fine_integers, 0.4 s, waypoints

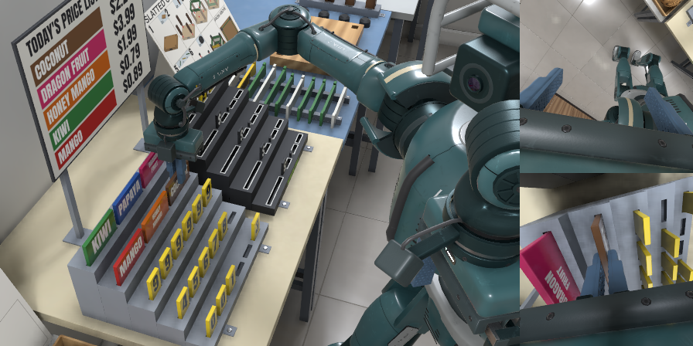R 473 -365 161, 0 0 -100, -86 51 0, 7. L 268 318 543, 0 0 -100, 0 -100 0, 110. Base. Camera 516 598 1025, -17 -73 -67, -98 21 1
47296,-36522,16094,15504,-27296,-35,692,26849,31820,54307,31414,1,19,11000,0,0,0

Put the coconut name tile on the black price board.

47039,-38224,19813,15527,-27289,-34,0,26850,31822,54305,31413,0,20,11000,-11,-3,1
